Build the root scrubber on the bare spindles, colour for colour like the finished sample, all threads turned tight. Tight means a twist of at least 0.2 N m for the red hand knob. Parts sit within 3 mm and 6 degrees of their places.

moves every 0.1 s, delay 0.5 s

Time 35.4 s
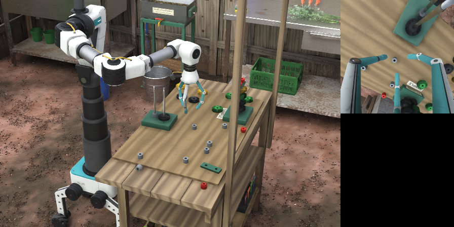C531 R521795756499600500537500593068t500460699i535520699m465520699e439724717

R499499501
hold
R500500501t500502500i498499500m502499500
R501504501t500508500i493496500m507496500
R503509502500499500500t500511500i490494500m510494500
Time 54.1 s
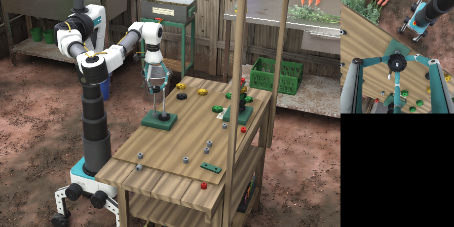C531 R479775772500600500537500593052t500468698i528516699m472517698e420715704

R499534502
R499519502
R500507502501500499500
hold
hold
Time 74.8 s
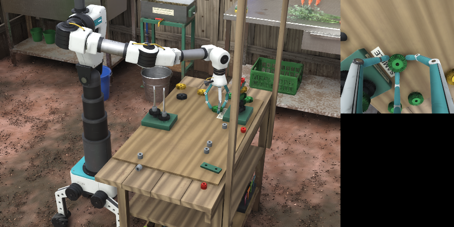C531 R559817799500600500494500600057t500466700i530517699m469518699e470732777

R482459493500505500500t500517496i476484492m525485492
R473452489500507500500t500516497i477485493m524485493
R466449486500509500500t500515496m523486493
R461451483500509500500m524486493
R459452482500509501500t500515496i478486493m523487493e481480450
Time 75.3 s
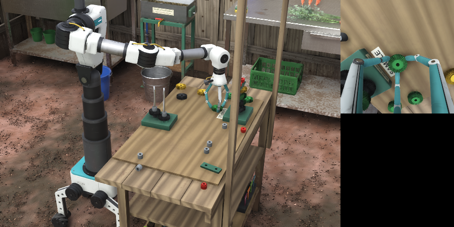C531 R559816799500600500494500600052t500470698i528517699m471517699e470731775

R457455482500509501500m524487493
R456457481500509501500t500518496i476485492m525486492
R453459481500509501500
R452462480500508501500i474485492m526486492
R451464479500508501500
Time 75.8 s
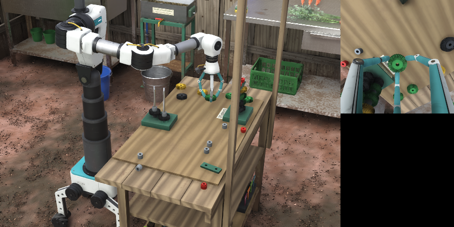C531 R548796794501600499504500600052t500468698i528517699m471517699e465723752

R449467478500509501500
R448471477500509501500e464487462
R446475477500509501500t500517496i475485492e463488464
R446482477500509502500e459491464
R446490477500508502500
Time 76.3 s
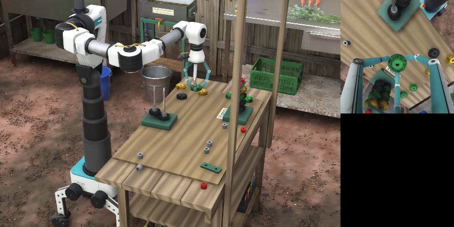C531 R530779786501600499517500599052t500468698i528516699m471517699e453716731

R453496480500507501500
R464502486500504501500
R477504492
hold
hold
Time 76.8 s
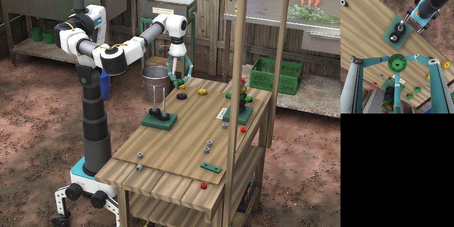C531 R507766775502600499530500596052t500468698i528517699m471517699e437710714

hold
hold
hold
hold
R500499501
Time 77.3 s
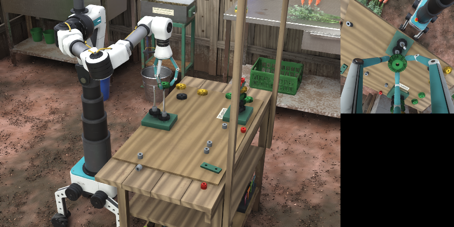C531 R490766768501600500537500593052t500468698i528516699m471517699e425711706

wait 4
R500501501
R500503501
R499505501
R499505501
R499506501
R499506502
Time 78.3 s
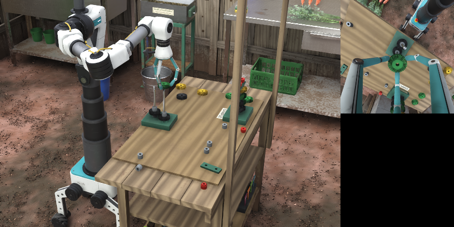C531 R490766768500600499537500593052t500468698i528516699m471517699e425711706

R499506502
R499506502
R499506501
R499506501
R500506501
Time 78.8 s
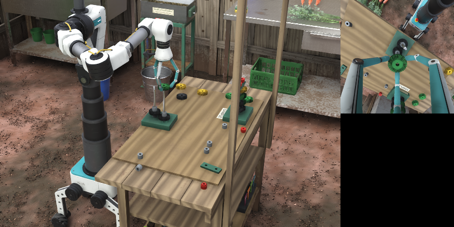C531 R490769767500600500537500593052t500468698i528516699m471517699e425712706

R500505502
R500503502
hold
hold
R499501502
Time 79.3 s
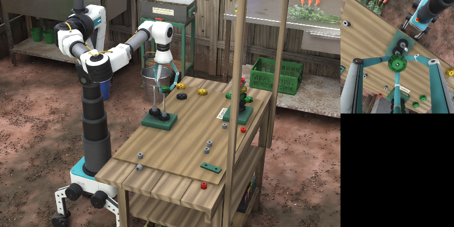C531 R490772767500600499537500593052t500468698i528516699m471517699e424714706

R499511502
R499523501
R499536501
R500544501
R500547502
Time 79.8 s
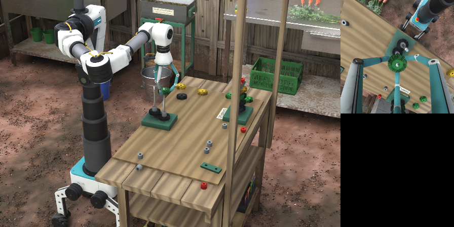C531 R490774767500600499537500593052t500468698i528516699m471517699e424715706

R500546501t500516497i474486492e493523499
R499538502e494517499
R499528501
R499516502
hold
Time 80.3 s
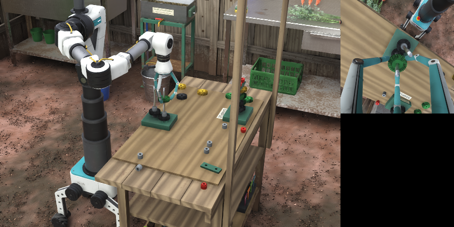C531 R490787767500600500537500593052t500468698i528516699m471517699e424721706

Rt500516497i476486492m525488492
hold
hold
hold
hold
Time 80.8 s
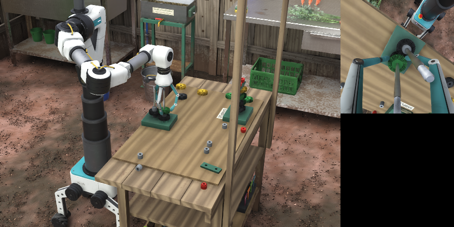C531 R490801767500600499537501593052t500468699i528517699m471517699e422728706

Rt500508499i488494497m512494497
R499498501t500499500i500500501m500500501
Ri501500500m499500500
Rt500499500i501501500m499501500
Rt500498500i501501500m499501500
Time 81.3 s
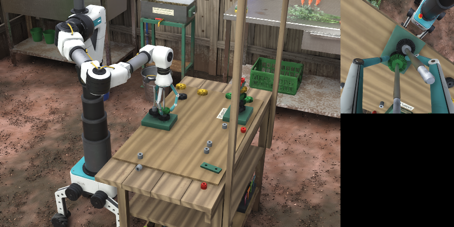C531 R490801767500600500537500593052t500468699i528516699m472517699e422729706

Rt500497500i502501500m498501500
Rt500494500i504502500m496502500
Ri504502500
Ri503502500
hold
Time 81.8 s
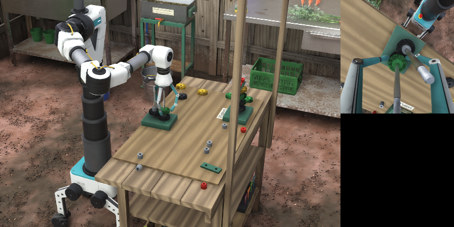C531 R490801767500600500537500593057t500466699i530518699m469518699e422729706

R500494501
R500485501
R500470501
R500454502m499501500
R499441502
R499435502
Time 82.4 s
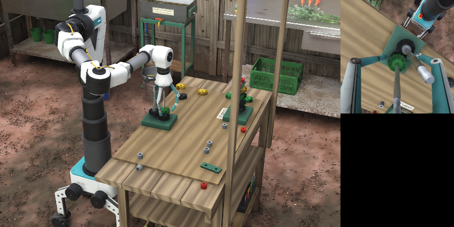C531 R490801767500600499537500593067t500460699i535520699m466520699e422729706

R499435501e501466498
R500439501e501467499
R505451494
R514467484
R524486471
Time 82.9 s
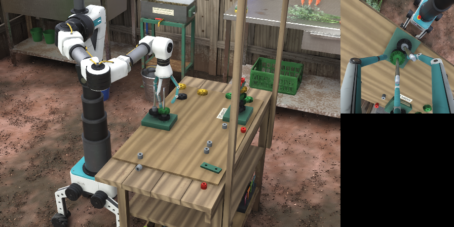C531 R490787767501600499537500593068t500460699i535520699m465520699e423722706

R532502460
R536515454500500500500
R537523452
R536526452
R535529454
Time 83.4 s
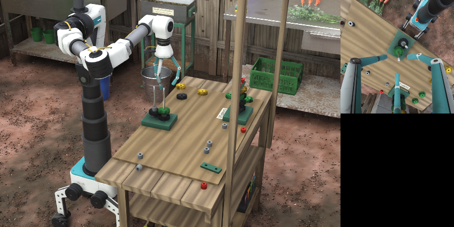C531 R492763765500600500537500593068t500460699i535520699m465521699e425709706

R535531455
R535534457e512512508
R534536457e515511510
R533537458
R532537459
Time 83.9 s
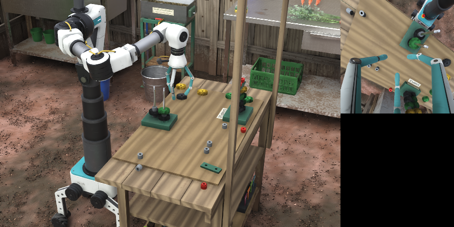C531 R507769745499600500537500593068t500460699i535520699m465521699e426713707

R531540461
R530542463
R528543465
R523538471
R517530478499500499500
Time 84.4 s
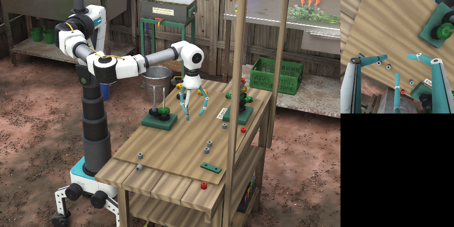C531 R521783727499600501536500593068t500460699i535520699m465521699e432718711

R511519487
hold
R501502500
hold
hold
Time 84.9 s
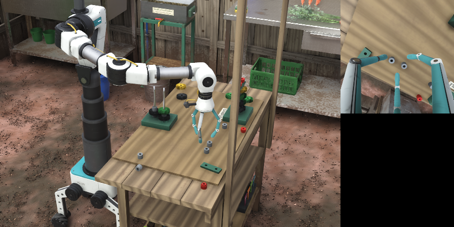C531 R535803708499600501537500593068t500460699i535520699m465521699e444725722

hold
hold
R498498503
hold
hold
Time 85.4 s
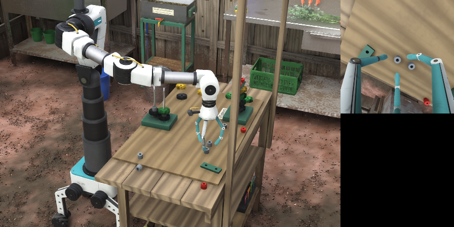C531 R538809704500600500536500593068t500460699i535520699m465521699e449727728

R498498502
hold
hold
R498504502t500502500i498499500m502499500
R498509502t500508500i493496500m507496500
R498514502t500511500i490494500m510494500
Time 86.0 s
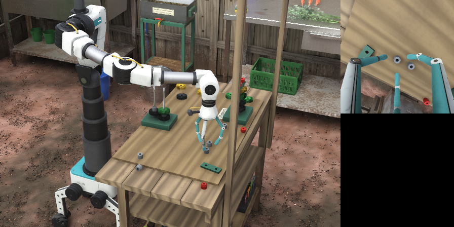C531 R538809704500600500537500593068t500460699i535520699m465521699e448727727

R499514502t500511500i490494500m510494500
R499514502t500504499i494497499m505497499
R499511502t500515497i482489495m518489495
R498507502t500500501i499500500m500499500
R498502502t500509498i489493497m511493497
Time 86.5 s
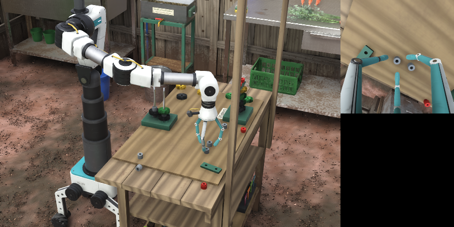C531 R538811704500600500537500593058t500465699i531518699m469518699e448728727

Rt500494502i508505503m492505503
hold
hold
Rt500505501i497498501m504498501
Rt500510500i495497500m509495500
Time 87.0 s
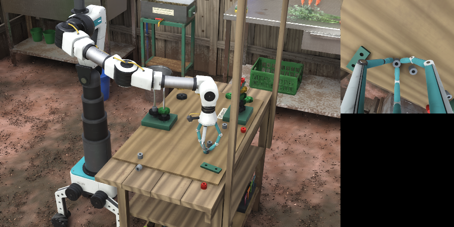C531 R538816704500600500537500593024t500480698i514508697m485509696e449731729

Rt500506500m504497500
Rt500505500i495497500m505497500
Rt500506498i493496498m506496498
Rt500515495i483490493m518490493
R498493504t500518494i479488491m522488491
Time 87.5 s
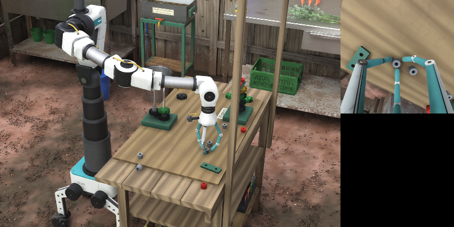C531 R538817704500600500537500593033t500478700i520511700m480511700e449731729

R495485507t500514495i482489493m519489492e494492491
R490473513t500513496i484490494m517490493
R482463522t500511496i485491494m515490494
R475457530t500510497i486492495m514491495
R471455536
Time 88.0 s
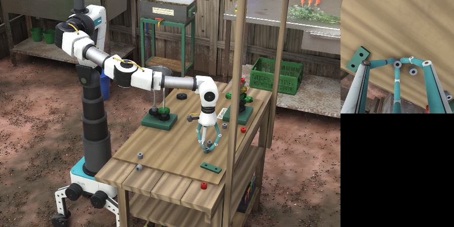C531 R538817704500600500537500593018t500486699i514508699m486508699e449731729

R470455539t500511496i486491494m516491494
R470457541i486491495e477483480
R469459541t500510497m515491494e482484484
R468459541
R467461543
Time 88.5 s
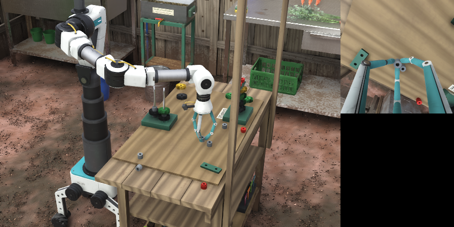C531 R533806711500600499537500593018t500486699i514508699m486508699e441727719

R468461543
R467463544501500501500
R467465544
R465467545e494487496
R465470547e494485496
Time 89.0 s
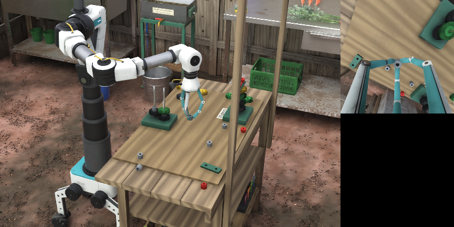C531 R519785730501600499537500593018t500486699i514508699m486508699e430720709

R464474547
R465480547
R469489541
R476498531
R484503520
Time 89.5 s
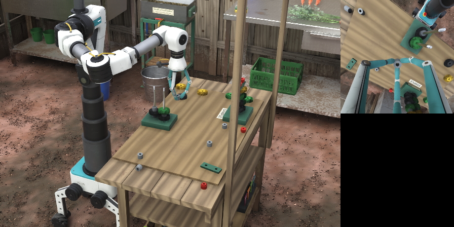C531 R504770749501600500537500593018t500486699i514508699m486508699e425715706

hold
hold
hold
hold
hold
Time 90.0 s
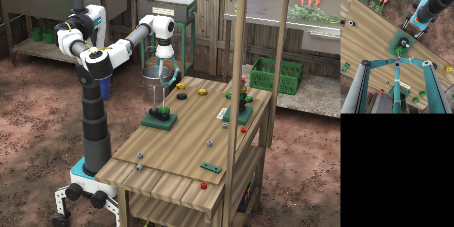C531 R491764766501600500537500593018t500486699i514508699m486508699e425710706

hold
R500500501
hold
hold
R500499501
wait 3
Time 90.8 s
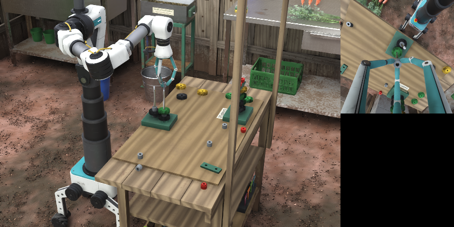C531 R490765768500600500537500593018t500486699i514508699m486508699e425711706

R499501502
R499503502
R499505501
R500505501
R500506501t500510497i486493495
R500506502
R499506502
R499506502
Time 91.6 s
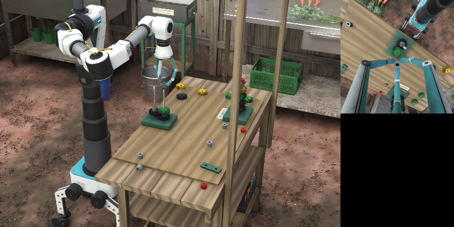C531 R490766767500600500537500593018t500486699i514508699m486508699e425711706

R499506502
R499506502
R500506501
R499505501
R499503501
